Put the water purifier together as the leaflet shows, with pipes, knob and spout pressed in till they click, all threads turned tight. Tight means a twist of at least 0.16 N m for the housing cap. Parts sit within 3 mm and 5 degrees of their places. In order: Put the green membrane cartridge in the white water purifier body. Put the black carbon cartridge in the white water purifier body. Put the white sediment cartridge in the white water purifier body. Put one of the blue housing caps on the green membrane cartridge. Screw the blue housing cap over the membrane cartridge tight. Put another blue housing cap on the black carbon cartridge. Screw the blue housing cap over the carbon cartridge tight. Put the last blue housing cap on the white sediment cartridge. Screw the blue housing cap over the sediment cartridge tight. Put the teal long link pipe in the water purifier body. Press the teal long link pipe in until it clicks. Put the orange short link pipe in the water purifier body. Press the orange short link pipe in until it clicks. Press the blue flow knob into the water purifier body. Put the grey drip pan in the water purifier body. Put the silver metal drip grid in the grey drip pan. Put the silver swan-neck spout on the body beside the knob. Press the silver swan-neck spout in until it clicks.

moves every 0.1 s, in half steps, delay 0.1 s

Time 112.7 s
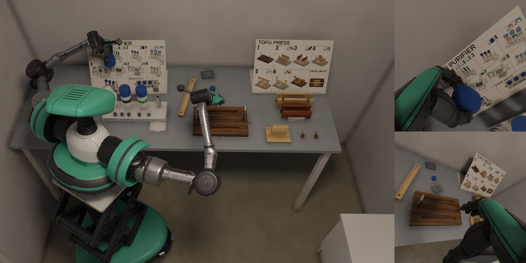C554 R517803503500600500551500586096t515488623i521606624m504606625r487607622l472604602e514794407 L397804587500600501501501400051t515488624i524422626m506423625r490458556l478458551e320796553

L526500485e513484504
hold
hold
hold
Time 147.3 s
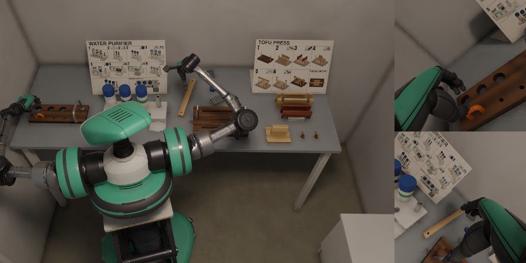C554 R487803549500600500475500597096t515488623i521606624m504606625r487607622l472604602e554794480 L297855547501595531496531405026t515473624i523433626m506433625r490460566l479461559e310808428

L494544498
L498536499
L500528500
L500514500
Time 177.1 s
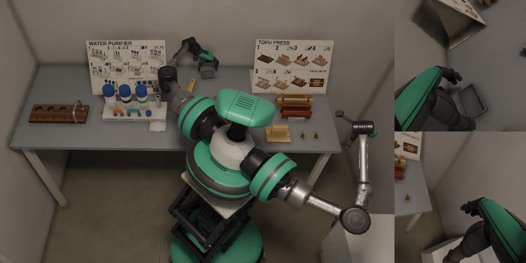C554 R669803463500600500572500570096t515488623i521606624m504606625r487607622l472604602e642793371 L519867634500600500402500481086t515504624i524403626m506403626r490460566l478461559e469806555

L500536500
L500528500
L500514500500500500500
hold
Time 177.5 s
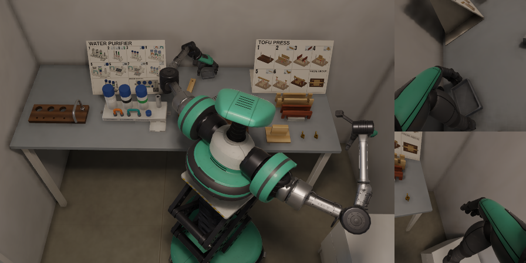C554 R669803464500600500572500570096t515488623i521606624m504606625r487607622l472604602e642793371 L519874634500600500402500481086t515504624i524403626m506403626r490460566l478461559e471809555

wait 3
Lt500497500i500502500m500502500
Lt500495500i500504500m500504500
Lm500504500
Lt500496500i500504500m500504500
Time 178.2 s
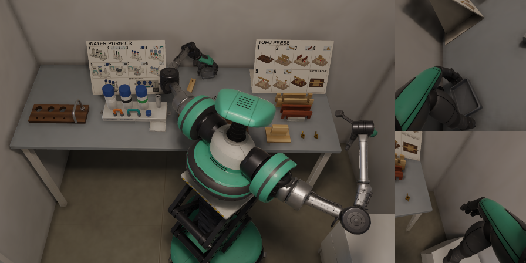C554 R669803464500600500572500570096t515488623i521606624m504606625r487607622l472604602e642793371 L519874634500600500402500481079t515500624i524406626m506406626r490460566l478461559e471809555

Lt500496500i500504500m500505500
Lt500496500i500504500
Lt500501500i500504500m500505500
Lt500497500i499500500m500501499
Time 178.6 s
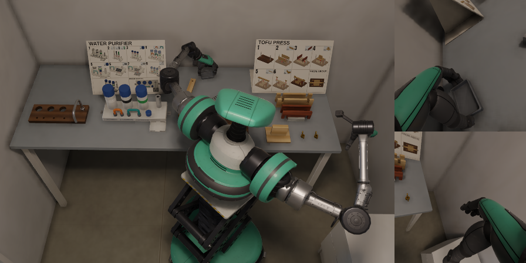C554 R669803464500600500572500570096t515488623i521606624m504606625r487607622l472604602e642793371 L519874634500600500402500481073t515497624i524410626m506410626r490460566l478461559e471809555

Lt500491500i499502500m500502499r500500498l501500499
Lt501485500i499503500m500504499r500500497l501500497
L500496500t501486500i500506500
L500478500t501486500i500508500m500508500r500500497
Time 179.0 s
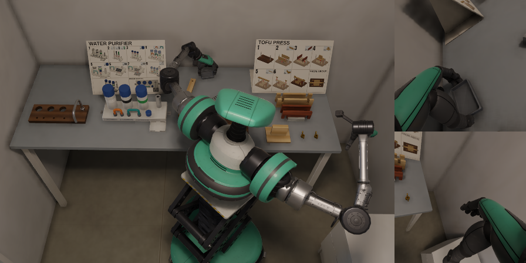C554 R669803464500600500572500570096t515488623i521606624m504606625r487607622l472604602e642793371 L519874634500600500402500481071t515495624i523409625m506410625r490460564l479461558e471809555

L500452500m500509500r500500497l501500498
L500412500t500486500l501499498
L500382500r500500497l500499498
L498364499l500500498
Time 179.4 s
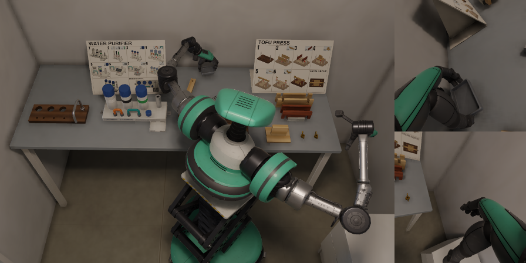C554 R669803464500600500572500570096t515488623i521606624m504606625r487607622l472604602e642794371 L519862634500600500402500481070t515496624i524410625m507411625r490460561l479460555e469807555

L499370498r500499497l500500498e497466503
L498414499499500502500
L500464500l500499498
Lr499499498
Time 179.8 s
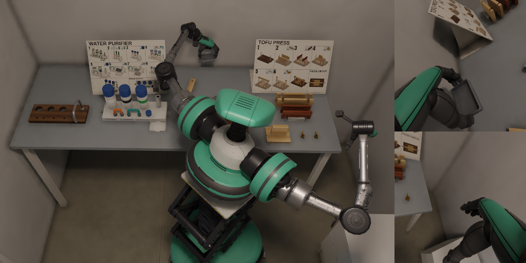C554 R669803463500600500572500570096t515488623i521606624m504606625r487607622l472604602e642793371 L519841634500600500402500481070t515496624i524410625m507411625r491459558l479460553e468800555

hold
hold
Lr500498499l500499499 B498498503
B490493512
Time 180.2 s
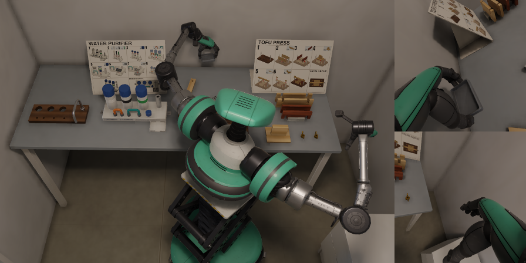C554 R669803464500600500572500570096t515488623i521606624m504606625r487607622l472604602e642793371 L519841634500600500402500481070t515496624i524410625m507411625r490459556l478459551e468800555

B479485526
B469477540
B463470549
B458467554
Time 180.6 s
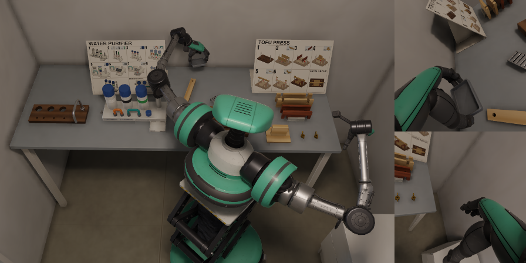C554 R665803464500600500566500575096t515488623i521606624m504606625r487607622l472604602e644793370 L501842622499600499404499473070t515496624i524410625m507411625r490457556l478458551e460800542

B458467555
B461469552
B467474545
B475481533
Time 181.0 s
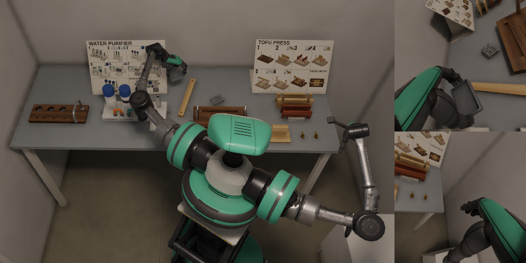C554 R658802462500600500554499584096t515488623i521606624m504606625r487607622l472604602e651793367 L473841594500600500409500459070t515496624i524411625m507411625r490457556l478458551e443800509

B486490519
hold
hold
hold
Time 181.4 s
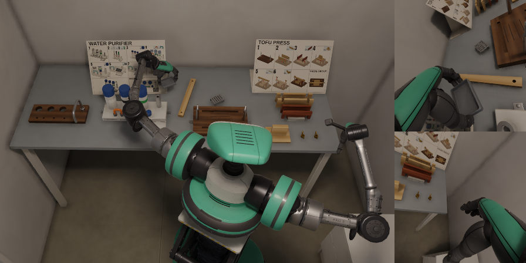C554 R656803462500600500550499587096t515488623i521606624m504606625r487607622l472604602e654793366 L465841585500600500411500455070t515496624i524411625m507411625r490457556l478458551e438800495

hold
hold
hold
hold
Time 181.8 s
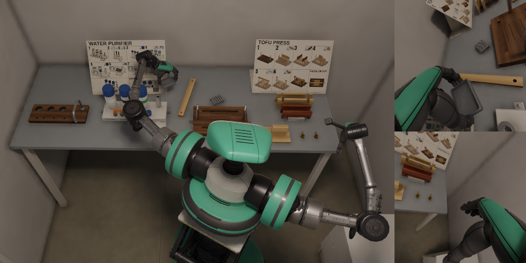C554 R656802462500600500550500587096t515488623i521606624m504606625r487607622l472604602e654793366 L465841585500600500411500455070t515496624i524411625m507411625r490457556l478458551e438800495

hold
hold
hold
L491478462500508500500
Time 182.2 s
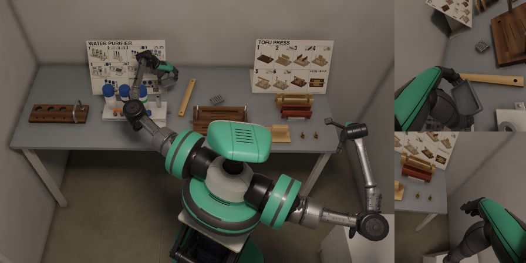C554 R656803462500600500550500587096t515488623i521606624m504606625r487607622l472604602e654793366 L465842586500600500411500455070t515496624i524411625m507411625r490457556l478458551e438800495

L480460423500516500500
L470462394500522500500
L470480386500524500500
L469498382500524500500
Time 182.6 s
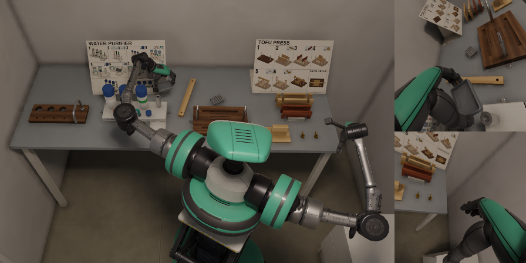C554 R656803462500600500550500587096t515488623i521606624m504606625r487607622l472604602e654793366 L461836571499600500406499465070t515496624i524411625m507411625r490457556l478458551e429796486

L471510382499524498500
L471532389499524498500e469468415
L474554400499524498500
L478578420499526498500
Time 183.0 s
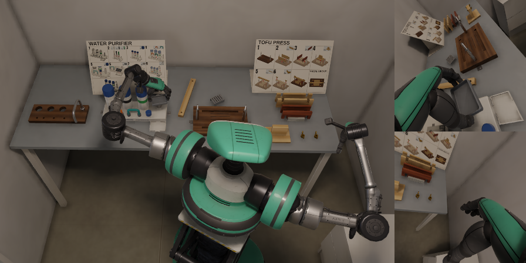C554 R656803462500600500550500587096t515488623i521606624m504606625r487607622l472604602e654793366 L455840548499600501402500480070t515496624i524411625m507411625r490457556l478458551e420786467

L483598438498526499500
L490612464498526499500
L496610480498522499500
L499572491498514499500
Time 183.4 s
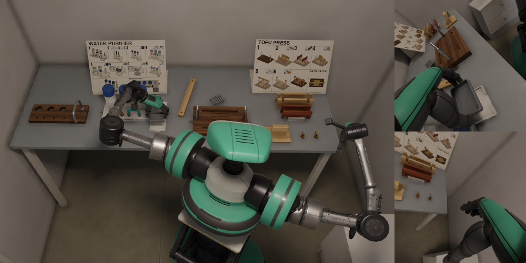C554 R656803462500600500550500587096t515488623i521606624m504606625r487607622l472604602e654794366 L452860537500600500400500498070t515496624i524411625m507411625r490457556l478458551e419786462

L499528496
hold
hold
hold
